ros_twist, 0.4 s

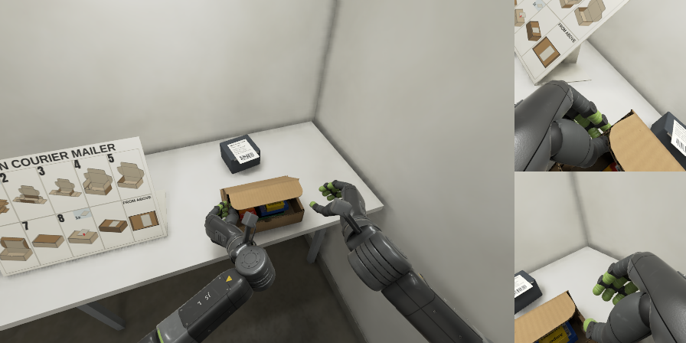R 417 -206 192, 65 43 -63, 67 -71 21, 31, tips 15 24 124, 21 69 125, 4 70 125, -13 70 121, -27 72 109. L 482 24 103, 90 -22 -37, -24 -97 0, 0, tips 15 -39 124, 21 -53 126, 3 -52 125, -12 -52 120, -24 -49 108. Base. Head -7 46. Camera 69 -12 661, 69 -8 -72, -12 -99 0

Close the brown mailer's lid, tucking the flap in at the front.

right_twist: {linear: {x: 0.047, y: 0.100, z: 0.044}, angular: {x: -0.65, y: 0.23, z: 0.70}}
right_gripper: {position: 0.035}
right_thumb: {thumb_x: 0.000, thumb_y: -0.004, thumb_z: 0.000}
right_index: {index_x: 0.000, index_y: 0.003, index_z: 0.000}
right_middle: {middle_x: 0.000, middle_y: 0.005, middle_z: 0.000}
right_ring: {ring_x: 0.000, ring_y: 0.003, ring_z: 0.000}
right_little: {little_x: 0.000, little_y: 0.003, little_z: 0.000}
left_twist: {linear: {x: 0.001, y: 0.001, z: 0.000}, angular: {x: 0.00, y: 0.00, z: 0.00}}
left_gripper: {position: 0.000}
left_thumb: {thumb_x: 0.000, thumb_y: 0.000, thumb_z: 0.000}
left_index: {index_x: 0.000, index_y: 0.000, index_z: 0.000}
left_middle: {middle_x: 0.000, middle_y: 0.000, middle_z: 0.000}
left_ring: {ring_x: 0.000, ring_y: 0.000, ring_z: 0.000}
left_little: {little_x: 0.000, little_y: 0.000, little_z: 0.000}
cmd_vel: {linear: {x: 0.000, y: 0.000}, angular: {z: 0.000}}
head: {pan: 0.00, tilt: 0.00}
